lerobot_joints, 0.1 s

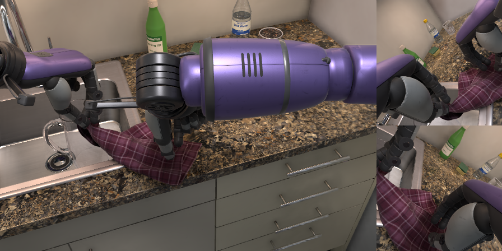R joints 72 -3 -87 75 35 -94 96, 788 131 33, -2 0 -100, 95 -32 -2, 22, tips 27 59 216, 41 108 218, 11 108 218, -17 71 111, -37 69 100. L joints 50 43 -41 90 72 -62 -17, 870 326 108, 10 -10 -99, -70 70 -14, 0, tips 26 -69 218, 42 -90 219, 11 -90 219, -18 -75 98, -39 -73 89. Torso joints 588. Camera 113 202 713, 73 -13 -67, -21 -98 -4
{"right_j1.pos": 72.3, "right_j2.pos": -3.2, "right_j3.pos": -86.6, "right_j4.pos": 75.0, "right_j5.pos": 34.8, "right_j6.pos": -93.5, "right_j7.pos": 95.7, "right_grip.pos": 13, "right_thumb_x.pos": 26.9, "right_thumb_y.pos": 59.2, "right_thumb_z.pos": 216.3, "right_index_x.pos": 41.3, "right_index_y.pos": 107.5, "right_index_z.pos": 218.4, "right_middle_x.pos": 10.9, "right_middle_y.pos": 107.9, "right_middle_z.pos": 218.3, "right_ring_x.pos": -17.1, "right_ring_y.pos": 70.7, "right_ring_z.pos": 110.7, "right_little_x.pos": -37.1, "right_little_y.pos": 69.3, "right_little_z.pos": 99.8, "left_j1.pos": 49.8, "left_j2.pos": 42.6, "left_j3.pos": -41.1, "left_j4.pos": 89.6, "left_j5.pos": 71.5, "left_j6.pos": -62.0, "left_j7.pos": -16.6, "left_grip.pos": 0, "left_thumb_x.pos": 25.9, "left_thumb_y.pos": -69.1, "left_thumb_z.pos": 218.4, "left_index_x.pos": 42.3, "left_index_y.pos": -89.8, "left_index_z.pos": 219.4, "left_middle_x.pos": 11.5, "left_middle_y.pos": -90.3, "left_middle_z.pos": 219.4, "left_ring_x.pos": -17.7, "left_ring_y.pos": -75.2, "left_ring_z.pos": 98.2, "left_little_x.pos": -38.7, "left_little_y.pos": -73.1, "left_little_z.pos": 88.8, "t1.pos": 587.7}

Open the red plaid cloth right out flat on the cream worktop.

{"right_j1.pos": 71.6, "right_j2.pos": -3.3, "right_j3.pos": -87.0, "right_j4.pos": 74.7, "right_j5.pos": 34.0, "right_j6.pos": -92.9, "right_j7.pos": 96.0, "right_grip.pos": 18, "right_thumb_x.pos": 26.4, "right_thumb_y.pos": 53.4, "right_thumb_z.pos": 218.0, "right_index_x.pos": 41.3, "right_index_y.pos": 110.4, "right_index_z.pos": 219.9, "right_middle_x.pos": 10.8, "right_middle_y.pos": 110.6, "right_middle_z.pos": 219.5, "right_ring_x.pos": -17.1, "right_ring_y.pos": 70.9, "right_ring_z.pos": 115.1, "right_little_x.pos": -37.2, "right_little_y.pos": 68.6, "right_little_z.pos": 103.6, "left_j1.pos": 49.8, "left_j2.pos": 42.6, "left_j3.pos": -41.1, "left_j4.pos": 89.5, "left_j5.pos": 71.5, "left_j6.pos": -62.0, "left_j7.pos": -16.7, "left_grip.pos": 0, "left_thumb_x.pos": 27.8, "left_thumb_y.pos": -90.2, "left_thumb_z.pos": 211.5, "left_index_x.pos": 39.4, "left_index_y.pos": -80.2, "left_index_z.pos": 215.7, "left_middle_x.pos": 10.4, "left_middle_y.pos": -80.5, "left_middle_z.pos": 214.6, "left_ring_x.pos": -18.1, "left_ring_y.pos": -75.6, "left_ring_z.pos": 97.9, "left_little_x.pos": -37.7, "left_little_y.pos": -72.8, "left_little_z.pos": 89.0, "t1.pos": 587.7}
